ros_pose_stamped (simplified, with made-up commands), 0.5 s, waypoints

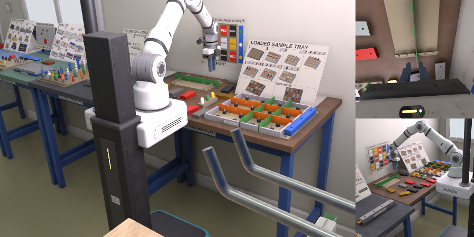R 681 99 108, 0 -1 -100, 100 -4 0, 20. Base. Camera -989 -978 673, 71 58 -40, 61 -79 -6
pose: {position: {x: 0.6807, y: 0.0995, z: 0.1083}, orientation: {x: 0.720, y: 0.694, z: -0.002, w: 0.004}}
gripper: {position: 0.0203}
base: {forward: 0.0000, left: 0.0000, turn_left: 0.000}

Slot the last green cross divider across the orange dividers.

pose: {position: {x: 0.6897, y: 0.1139, z: 0.0930}, orientation: {x: 0.720, y: 0.694, z: -0.002, w: 0.004}}
base: {forward: -0.0001, left: 0.0000, turn_left: 0.000}
